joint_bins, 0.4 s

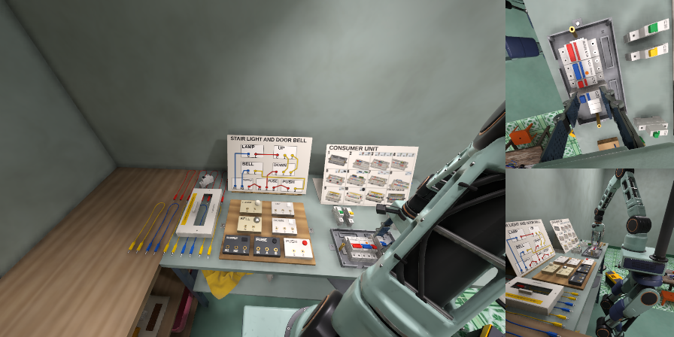R joints 48 27 0 116 1 37 -139, 322 -324 93, 1 0 -100, 100 -1 1, 44. Torso joints 351. Base. Camera 5 139 696, 76 4 -65, 5 -100 0

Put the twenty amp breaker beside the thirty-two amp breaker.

128 136 129 131 128 117 129 60 128 128 128 128
